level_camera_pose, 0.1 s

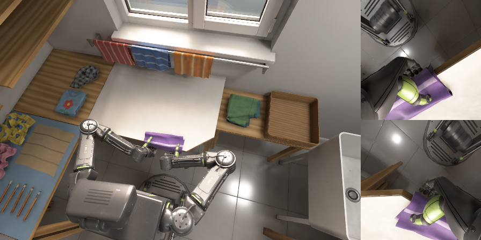R -91 1103 261, 21 49 84, -13 87 -48, 66, tips 15 6 124, 21 87 126, 4 87 125, -12 88 122, -28 90 109. L -264 1101 309, 22 50 83, 13 -86 49, 66, tips 15 -6 124, 21 -88 125, 4 -88 125, -13 -88 122, -27 -89 109. Base. Camera 1887, -6 92 39, 100 7 0
R477776315521549584487587452066t500500500i500500500m500500500r500500500l500500500 L434775327522550583513414549066t500500500i500500500m500500500r500500500l500500500 B500500500

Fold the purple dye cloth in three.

R477777316521550584487587452066 L434776328522550583513414549066t500499500i500501500m500499500
